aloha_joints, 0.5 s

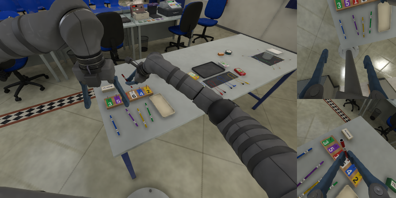R joints 66 2 -62 68 82 -71 -20, 662 182 156, 30 62 -72, 94 -5 35, 7. L joints 102 50 -81 129 -115 123 -133, 373 184 291, 0 0 -100, 16 -99 0, 124. Camera 99 8 626, 68 7 -73, 10 -100 0
[1.785, 0.871, -1.408, 2.246, -2.004, 2.155, -2.322, 1.00, 1.144, 0.040, -1.083, 1.190, 1.439, -1.232, -0.350, 0.05]

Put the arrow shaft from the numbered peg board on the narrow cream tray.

[1.785, 0.870, -1.408, 2.246, -2.004, 2.155, -2.322, 1.00, 1.192, 0.160, -1.145, 1.307, 1.541, -1.417, -0.979, 0.00]
